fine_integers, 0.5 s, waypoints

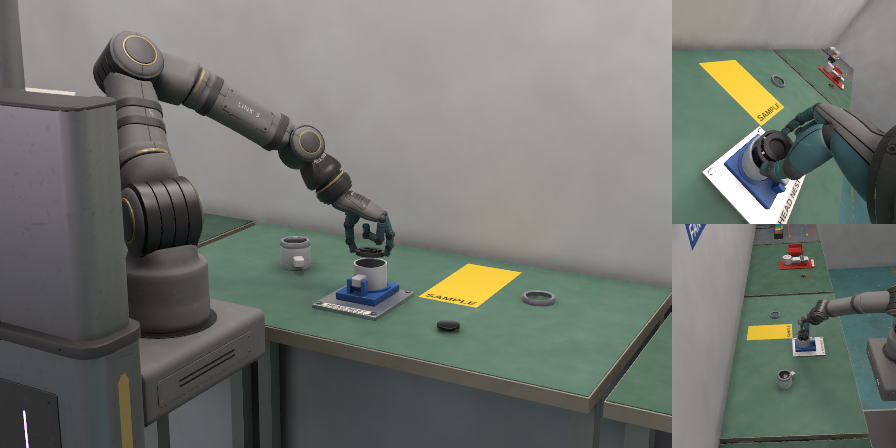R 452 -129 91, 21 4 -98, 18 -98 0, 32, tips 13 8 104, 12 69 105, 5 38 53. Base. Camera -1007 -917 598, 83 49 -27, 51 -86 0
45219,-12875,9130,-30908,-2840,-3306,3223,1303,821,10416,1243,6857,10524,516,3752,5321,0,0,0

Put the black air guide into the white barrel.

45219,-12875,8330,-30833,-2797,-3502,1774,1340,1622,10360,1307,6032,10458,516,3754,5311,10,9,2
